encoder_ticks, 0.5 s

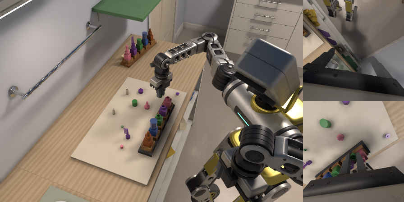R joints 99 111 -100 128 -94 91 85, 242 -440 925, -1 0 -100, -92 -38 1, 18. L joints -13 136 45 106 -40 97 -137, 329 234 1204, 0 0 -100, 0 100 0, 110. Torso joints 396. Base. Camera 640 445 1837, -26 -66 -70, -94 35 1
3177,3313,906,3509,981,3084,3016,18,1903,3595,2559,3256,1595,3147,492,110,396,0,0,2048

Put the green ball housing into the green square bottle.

3161,3067,944,3565,1034,3080,3315,9,1904,3594,2559,3256,1595,3147,492,110,395,0,0,2048
